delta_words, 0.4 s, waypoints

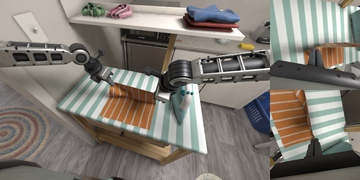R 101 375 304, -12 92 38, 32 -33 89, 2. L -122 375 377, 37 91 20, 80 -20 -57, 2. Base. Head 9 49. Camera 1353, 0 75 66, 100 0 0

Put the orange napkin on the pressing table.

R left 26 down 45 near 82 tipaway 6 cw 1 tipright 2 close 2 L left 25 down 44 near 82 tipaway 4 cw 6 tipleft 2 close 2 B500500500 E500499
